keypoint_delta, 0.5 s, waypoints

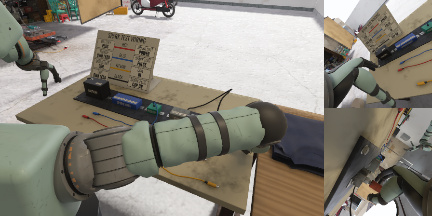R 234 510 661, 6 24 97, -100 -6 7, 37, tips 12 15 104, 18 64 105, 3 66 105. L -393 352 638, -1 100 0, -3 0 -100, 81, tips 13 10 103, 18 -89 104, 3 -90 105. Base. Camera 572, 1 57 82, 100 -1 0

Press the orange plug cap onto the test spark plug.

R499497500495499501504501499t500500500i500499500m500498500 L500500500 B500500500
